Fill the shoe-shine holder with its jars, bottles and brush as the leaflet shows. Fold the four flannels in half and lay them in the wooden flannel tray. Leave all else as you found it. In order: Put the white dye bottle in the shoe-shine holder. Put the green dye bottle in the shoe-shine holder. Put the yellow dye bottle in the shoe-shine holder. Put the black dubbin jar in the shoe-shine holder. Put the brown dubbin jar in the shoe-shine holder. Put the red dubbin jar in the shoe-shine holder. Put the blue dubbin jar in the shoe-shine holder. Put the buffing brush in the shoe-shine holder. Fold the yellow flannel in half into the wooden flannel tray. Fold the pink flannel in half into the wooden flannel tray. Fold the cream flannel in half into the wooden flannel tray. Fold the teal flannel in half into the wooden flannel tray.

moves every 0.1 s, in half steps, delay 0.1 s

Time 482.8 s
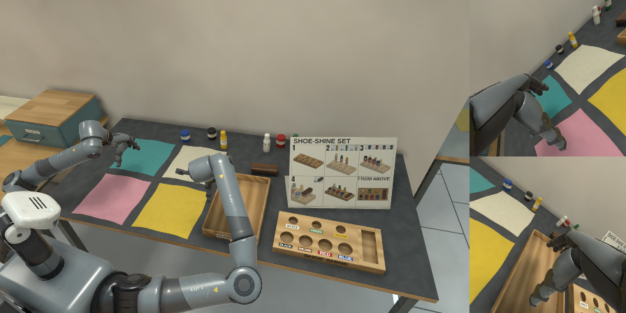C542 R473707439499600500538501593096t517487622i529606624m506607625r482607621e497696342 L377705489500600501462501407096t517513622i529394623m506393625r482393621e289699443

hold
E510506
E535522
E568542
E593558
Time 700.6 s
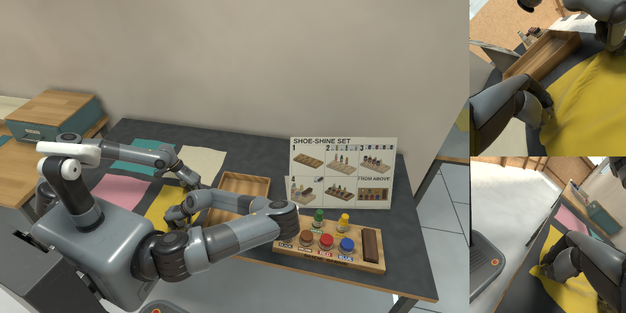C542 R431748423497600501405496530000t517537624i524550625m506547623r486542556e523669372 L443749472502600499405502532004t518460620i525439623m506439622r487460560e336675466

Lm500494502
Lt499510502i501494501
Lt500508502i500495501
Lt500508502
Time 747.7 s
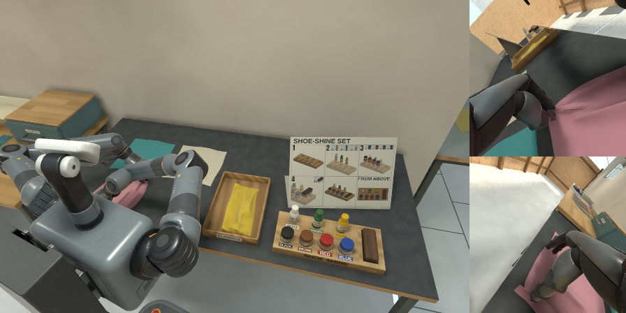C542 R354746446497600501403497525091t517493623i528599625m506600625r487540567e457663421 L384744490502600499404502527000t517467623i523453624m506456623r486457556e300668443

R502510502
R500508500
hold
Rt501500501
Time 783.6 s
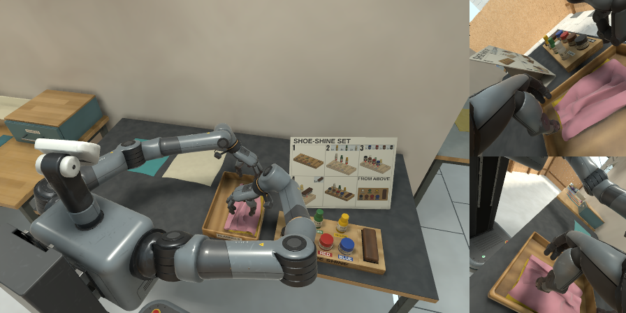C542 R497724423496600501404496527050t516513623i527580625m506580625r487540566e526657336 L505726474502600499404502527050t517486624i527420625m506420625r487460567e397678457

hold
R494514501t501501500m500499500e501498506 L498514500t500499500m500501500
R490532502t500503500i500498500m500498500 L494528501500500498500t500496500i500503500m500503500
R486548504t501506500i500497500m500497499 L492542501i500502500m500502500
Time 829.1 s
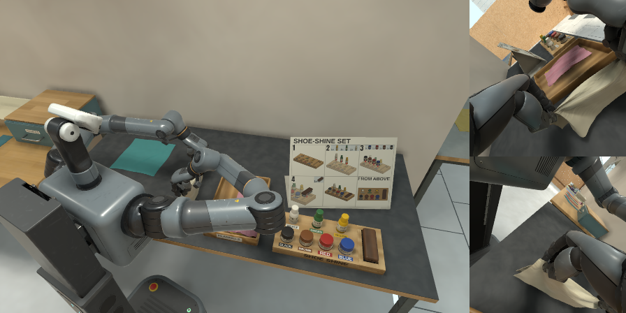C542 R440720443497600501404497526000t517545620i525559625m506555623r486543557e513656368 L454719489502600499404503527000t518471623i523457622m506461620r486458556e341676504

R506502481 L508502480
R502500492 L504500491
L501500497
hold
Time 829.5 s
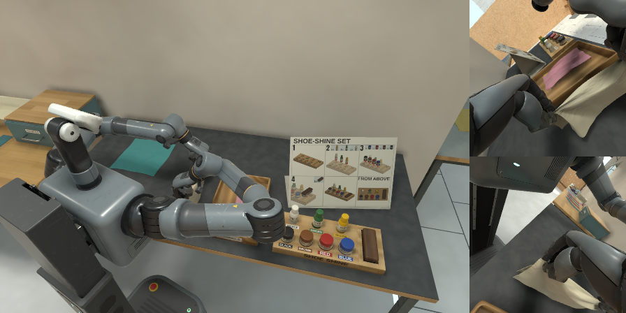C542 R442720438497600501403496526000t517545620i525559625m506555623r486543557e512655362 L456719485502600499403503526000t518471623i523457622m506461620r486458556e343677505

hold
hold
hold
hold
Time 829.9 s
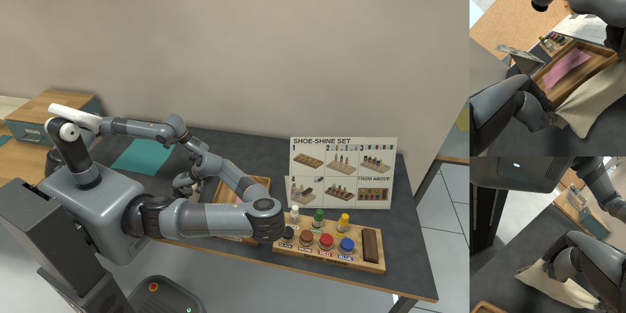C542 R442720438497600501403497526000t517545620i525559625m506555623r486543557e512655362 L456719485503600499403503526000t518471623i523457622m506461620r486458556e343677505

hold
R500500500
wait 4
R510500497 L511500499
R521500493 L522500499
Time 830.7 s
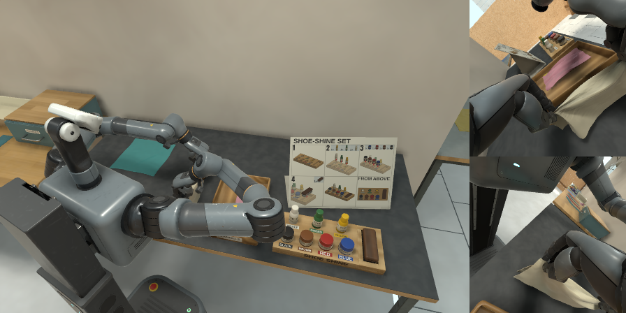C542 R442720438497600501403497526000t517545620i525559625m506555623r486543557e512655362 L456719485502600499403503526000t518471623i523457622m506461620r486458556e343677505

R534502491 L536502499
R540502490 L542502498
R542504489 L543502495
R541504487 L542504494
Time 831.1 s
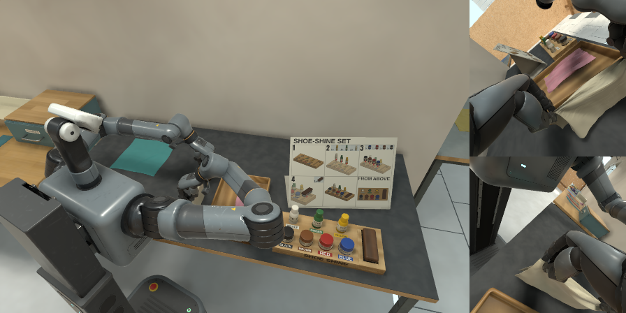C542 R448720437497600501403496526000t517545620i525559625m506555623r486543557e510653357 L462720484502600499403502526000t518471623i523457622m506461620r486458556e350678505

R539506488 L542506494e541500496
R541508487 L543508491e543496495
R541510487 L542508489
R541510487 L540510490
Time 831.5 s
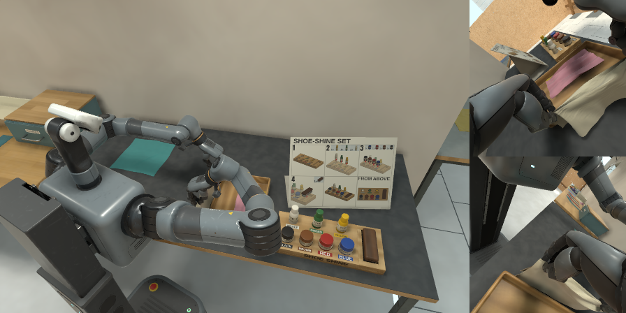C542 R457722434497600501403496526000t517545620i525559625m506555623r486543557e508651351 L472721482502600499403502526000t518471623i523457622m506461620r486458556e359678504

R541512487 L540510490
R539514488 L540512490
R539514488 L540514490
R539514488 L540516490
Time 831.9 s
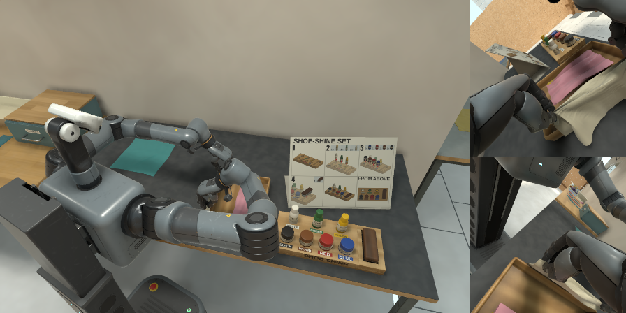C542 R466724432497600501403496526000t517545620i525559625m506555623r486543557e506650347 L481723480502600499403502526000t518471623i523457622m506461620r486458556e368679502

R539516488 L540516490
R539518488 L538516491
R539518488 L538518491
R537518489 L538518491
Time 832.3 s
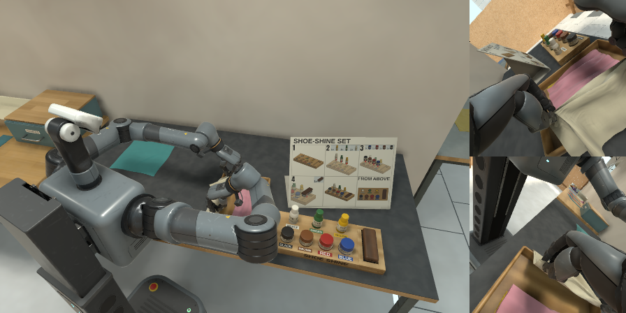C542 R475728429497600501403496526000t517545620i525559625m506555623r486543557e505650346 L489727478502600499403502526000t518471623i523457622m506461620r486458556e376681498

R537518489 L538518491
R537520489 L538518491
R537520489 L538520491
R536522490 L536522490
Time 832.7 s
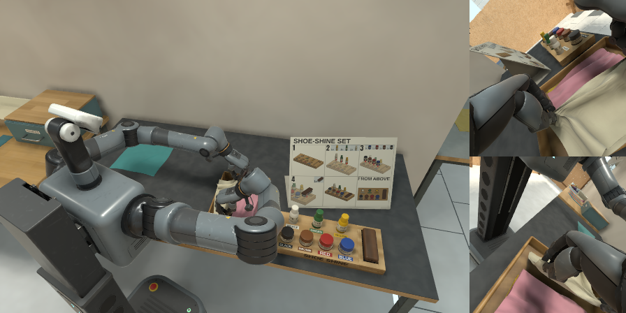C542 R483732427497600501403496526000t517545620i525559625m506555623r486543557e505650345 L498731476502600499403502526000t518471623i523457622m506461620r486458556e384682494

R536524490 L536522490
R536524490 L536524492
R536526490 L535524493
R534526491 L532526492
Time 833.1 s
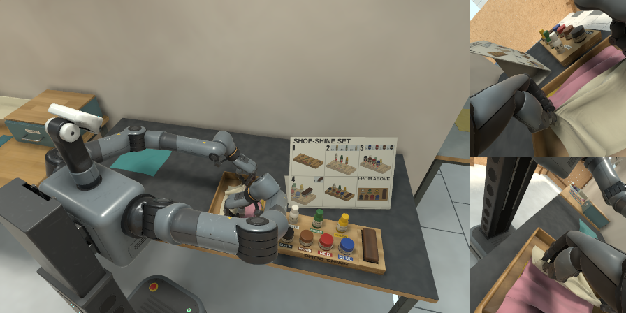C542 R491737425497600501403496526000t517545620i525559625m506555623r486543557e505651346 L506736473502600499403502526000t518471623i523457622m506461620r486458556e392684488

R529524491 L530524493
R526522493 L526522493
R520518494 L520518494
R513514495 L514512497
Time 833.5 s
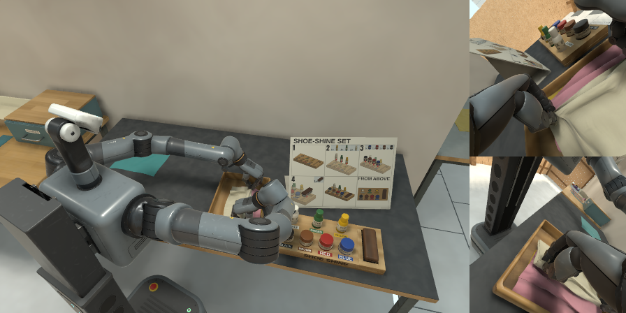C542 R498742423497600501403496526000t517545620i525559625m506555623r486543557e506654347 L512741472502600499403502526000t518471623i523457622m506461620r486458556e399686481

L509506500
hold
hold
hold
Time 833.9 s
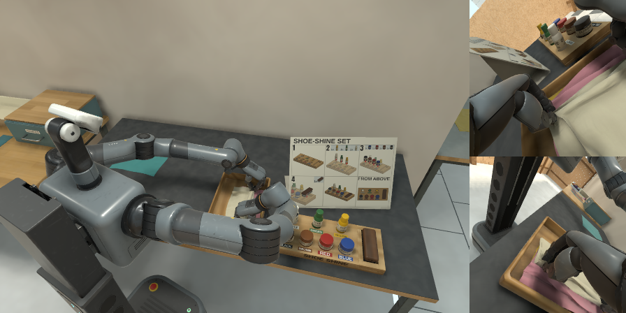C542 R500744423497600501403497526000t517545620i525559625m506555623r486543557e507654347 L514743471502600499403502526000t518471623i523457622m506461620r486458556e401686478

R502500499t503519491i499485494m500490495r500500501 Lt502474490i499509495m500503497r500500501
R504498498t502505497i499493497m500498498r500498504 L498498501t501484496i500497500m500492501r500501504
R504498498t500489502i500503499m500506501r500497507 Lt500496500i501485503m500480504r500503507
R506498499t500488503i500501500m500505502r500499506 Lt499494501i501488502m500484505r500501506
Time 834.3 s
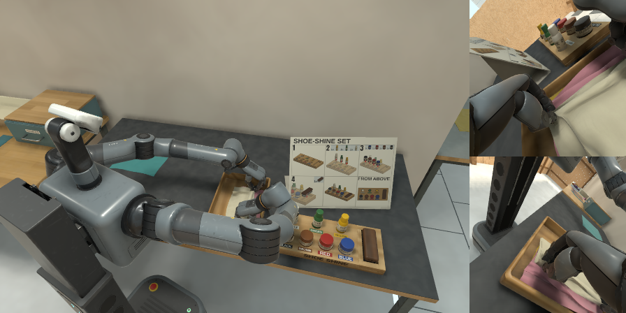C542 R500744423497600501403497526000t517545620i525559624m506556623r487542559e507654347 L514743471502600499403502526000t518468622i523453623m506457621r487458559e401686478

R508498498t500481503i501508500m500511502r500500506 L500498500t499503501i502483501m500481503r500500506
R506498499t500490502i500504501m500505501r500500504 L502496499t499502501i501493500m500493501r500500504
R508494498t500492500i501506500m500506500 L505492497t500507501i501492500m500492500
R508488498t500498500i500502500m500501500 L507488496t500503500i500499500m500499500
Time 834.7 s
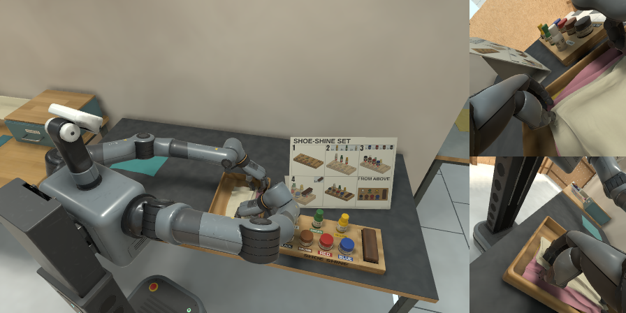C542 R502744422497600501403497526020t517528624i525565624m506565625r487541566e507654347 L514743471502600499403502526014t517467623i525437625m506438625r487459566e401686478

R506480499t500496500i500504500m500504500 L507480496t500507500i501494500m500494500r500500501
R503472501t500498500 L504472498t500502500i500499500m500499500e502480504
R496458502t500495500i500505500m500506500 L496460500t500506500i501494500m500494500
R487448505t500498500i500502500m500502500 L484450504t500502500i500498500m500498500
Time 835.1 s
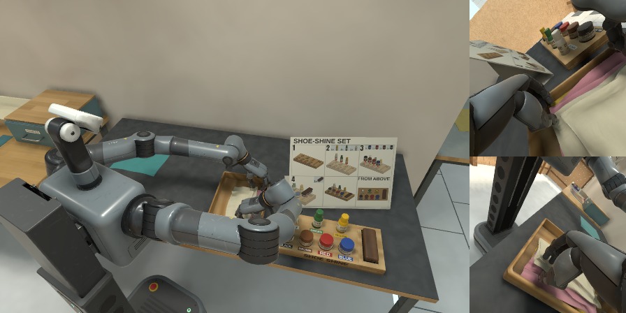C542 R503739422497600501403497526027t517525623i525568624m506569625r487540566e506653346 L516738471502600499403502526023t517473624i525433625m506434625r487460567e402683478

R470444511498500501500t500494500i501506500m500506500 L469444510t500507500i501493500m500493500
R458446523t500497500i500502500m500502500 L456446512t500502500i500499500m500498500
R453458532t500493500i501506500m500506500 L449458516t500507500i501494500m500494500
R456472532 L451474515t500506500i501494500m500494500
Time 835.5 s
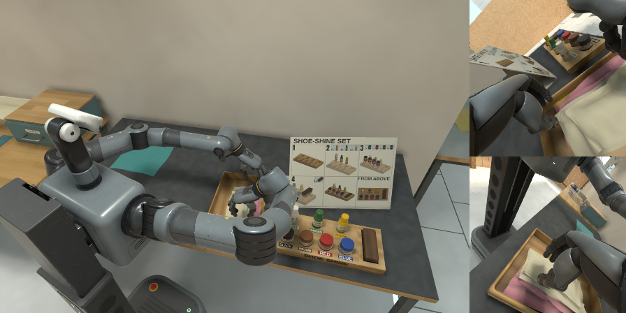C542 R496727425497600501403497526037t517520623i526573624m506574625r487540566e504649344 L508726473503600500403503526033t517478624i526429625m506428625r487460567e396679486

R471488522 L470486507t500506500
Ri500502500
R500500500
L502500499
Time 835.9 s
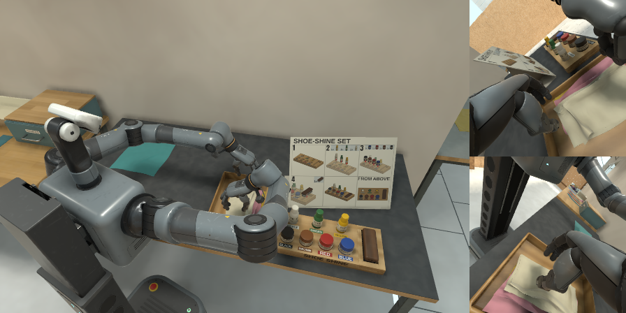C542 R491725429497600501403497525045t517516623i526577624m506577625r487540566e505650346 L503724474503600499403503526045t517484624i526423625m506423625r487460567e390679491

hold
hold
R495524498500500496500 L490522498498500492500
R491548496498500492500 L479546495497500486500e460534519
